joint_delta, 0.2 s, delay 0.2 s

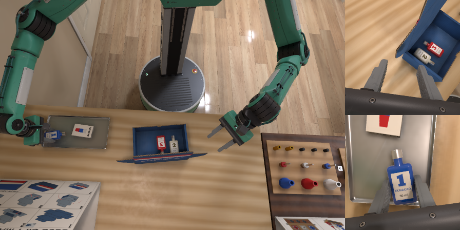R joints 36 60 -37 56 81 -83 -109, 554 -650 894, -2 22 -97, 100 7 0, 39. L joints 54 22 -51 88 64 -70 -14, 696 13 1077, 30 -57 -77, -88 -47 1, 50. Torso joints 780. Base. Camera 821 -217 1791, -32 11 -94, 13 99 7

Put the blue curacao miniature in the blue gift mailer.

R507548505626523470648490 B500500500
